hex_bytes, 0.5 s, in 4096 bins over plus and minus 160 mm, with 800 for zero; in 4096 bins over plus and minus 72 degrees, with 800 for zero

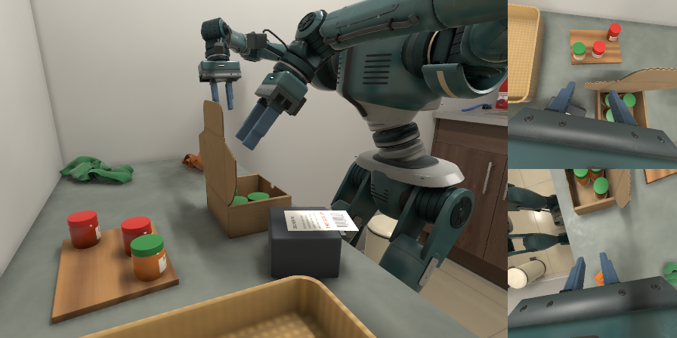R -86 76 873, 11 97 -23, -92 1 -39, 28. L -13 100 519, -59 80 -14, -21 1 98, 62. Base. Camera 313, 0 29 96, 100 1 0

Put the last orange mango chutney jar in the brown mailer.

800800800800800800BF0ACC595BC578D7C988E694800800800
